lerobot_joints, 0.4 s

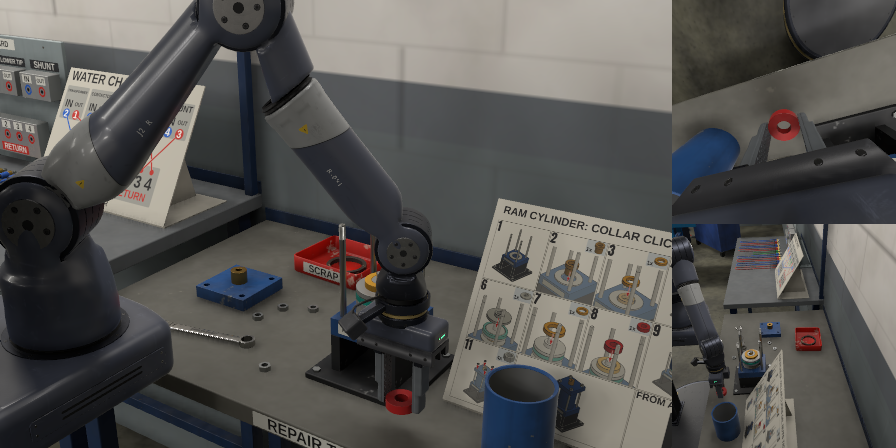R joints 60 52 91 0 37 -61, 282 -389 57, 0 0 -100, 0 100 0, 41. Torso joints 561. Base. Camera -528 -850 665, 77 53 -36, 57 -82 -2
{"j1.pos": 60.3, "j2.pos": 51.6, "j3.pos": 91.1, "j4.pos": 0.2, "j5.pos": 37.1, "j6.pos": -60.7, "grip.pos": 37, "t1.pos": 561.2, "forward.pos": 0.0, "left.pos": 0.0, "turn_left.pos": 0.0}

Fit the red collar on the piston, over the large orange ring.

{"j1.pos": 60.0, "j2.pos": 40.0, "j3.pos": 90.6, "j4.pos": 0.2, "j5.pos": 49.4, "j6.pos": -60.3, "grip.pos": 24, "t1.pos": 561.2, "forward.pos": 0.0, "left.pos": 0.2, "turn_left.pos": 0.0}
